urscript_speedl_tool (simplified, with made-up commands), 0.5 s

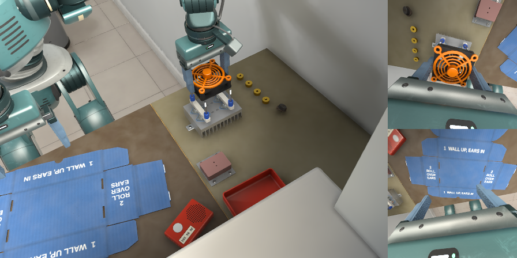R -342 471 330, 0 100 0, -87 0 -49, 110. L -25 539 564, 0 100 -1, -87 0 -49, 81. Base. Camera 1459, -8 79 61, 99 10 0

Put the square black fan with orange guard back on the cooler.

right: speedl(in_tool([0.000, 0.000, 0.000, 0.00, 0.00, 0.00]), a=5)
right: rq_move(0)
left: speedl(in_tool([0.002, -0.006, 0.012, 0.00, 0.00, 0.00]), a=5)
left: rq_move(75)
set_base([0.000, 0.000, 0.000])
